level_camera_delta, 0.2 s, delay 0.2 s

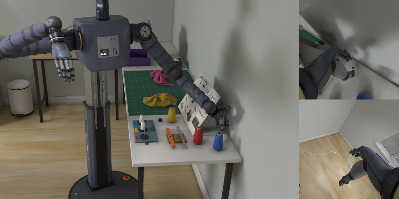R -342 544 1408, 0 100 0, 47 0 -88, 96, tips 15 -12 123, 21 106 124, 4 106 125, -13 107 122, -28 104 102. L 479 1040 1827, 31 94 -14, -44 1 -90, 38, tips 15 -20 124, 23 -73 125, 6 -73 125, -10 -40 66, -21 -39 60. Base. Camera 1903, 1 42 91, 100 -2 0

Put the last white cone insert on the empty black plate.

R500500500 L501528496499500500499t500500500i500501500r500500500l501500500 B500500500
